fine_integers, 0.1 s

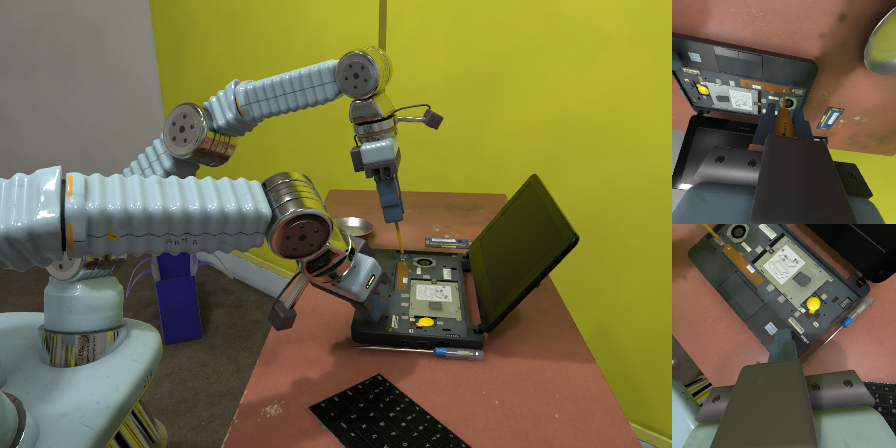R 637 -53 40, 36 50 -79, 81 -58 1, 0. L 659 137 111, 22 -3 -97, 5 100 -1, 25. Camera 666 -682 415, -11 92 -37, 99 12 -1
63660,-5320,4007,-24144,-12482,-8401,0,65901,13665,11142,759,29148,-305,2497

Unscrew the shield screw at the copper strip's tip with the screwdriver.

63663,-5275,3747,-24140,-12491,-8361,24,66015,13643,10796,744,29155,-305,0
